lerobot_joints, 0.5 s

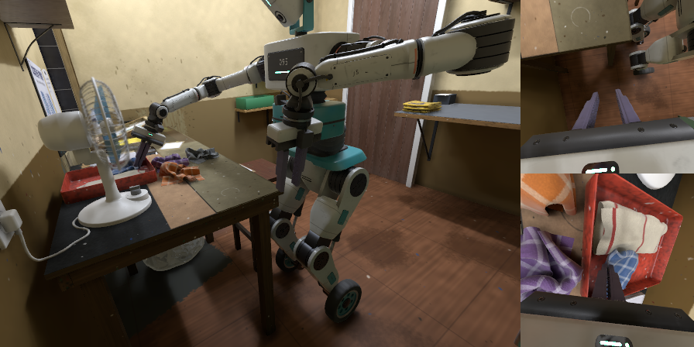R joints 68 56 -82 73 68 -47 -66, 647 -422 787, 53 -1 -85, 85 0 53, 3. L joints 98 77 -106 125 95 -74 -43, 352 277 861, 0 -21 -98, -100 0 0, 40. Torso joints 321. Base. Camera 714 744 1134, -47 -79 -38, -84 53 -6
{"right_j1.pos": 67.8, "right_j2.pos": 56.2, "right_j3.pos": -81.5, "right_j4.pos": 73.3, "right_j5.pos": 68.1, "right_j6.pos": -46.8, "right_j7.pos": -66.0, "right_grip.pos": 3, "left_j1.pos": 98.3, "left_j2.pos": 76.7, "left_j3.pos": -105.7, "left_j4.pos": 125.1, "left_j5.pos": 95.4, "left_j6.pos": -73.9, "left_j7.pos": -43.2, "left_grip.pos": 32, "t1.pos": 321.5, "forward.pos": 0.0, "left.pos": 0.0, "turn_left.pos": 0.0}

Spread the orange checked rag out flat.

{"right_j1.pos": 68.3, "right_j2.pos": 56.5, "right_j3.pos": -81.2, "right_j4.pos": 73.8, "right_j5.pos": 68.6, "right_j6.pos": -48.0, "right_j7.pos": -66.4, "right_grip.pos": 3, "left_j1.pos": 98.3, "left_j2.pos": 76.8, "left_j3.pos": -105.7, "left_j4.pos": 125.1, "left_j5.pos": 95.4, "left_j6.pos": -73.9, "left_j7.pos": -43.2, "left_grip.pos": 32, "t1.pos": 321.5, "forward.pos": -0.2, "left.pos": 0.0, "turn_left.pos": 0.0}
